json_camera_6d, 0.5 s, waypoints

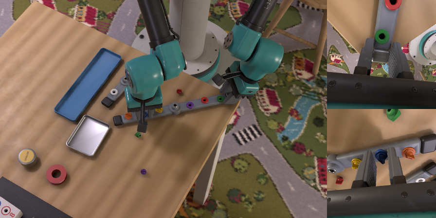R -55 7 1454, -2 50 86, -98 14 -11, 22. L 190 -41 1504, -41 54 74, -25 -84 48, 27. Camera 1301, 2 -50 -87
{"right": {"position": [-0.055, 0.007, 1.454], "rotation": [0.177, 0.853, -0.491, -0.984, 0.141, -0.108], "gripper": 0.022}, "left": {"position": [0.190, -0.041, 1.504], "rotation": [-0.879, -0.015, -0.476, -0.247, -0.841, 0.481], "gripper": 0.027}}

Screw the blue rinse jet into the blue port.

{"right": {"position": [-0.055, 0.007, 1.454], "rotation": [0.173, 0.854, -0.492, -0.985, 0.138, -0.106], "gripper": 0.000}, "left": {"position": [0.190, -0.042, 1.504], "rotation": [-0.874, -0.012, -0.486, -0.255, -0.839, 0.480], "gripper": 0.000}}
